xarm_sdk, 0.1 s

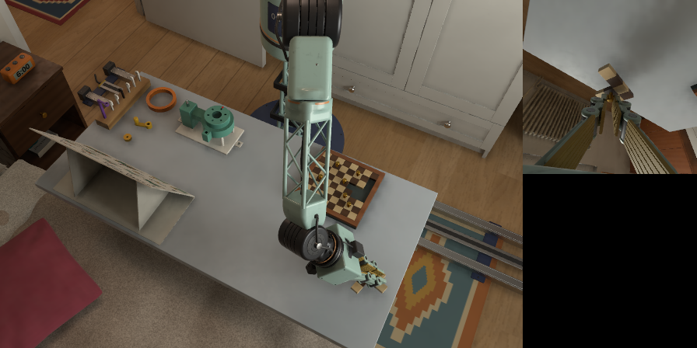R 769 601 76, -33 53 -78, -84 -54 -1, 11. Camera 1377 594 1350, -49 -28 -83, -47 88 -1
arm.set_servo_cartesian([768.7, 600.8, 75.8, -179.3, 38.9, -56.8])
arm.set_gripper_position(53)

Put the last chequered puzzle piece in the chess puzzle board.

arm.set_servo_cartesian([755.5, 593.2, 98.8, -180.2, 39.1, -64.8])
arm.set_gripper_position(2)
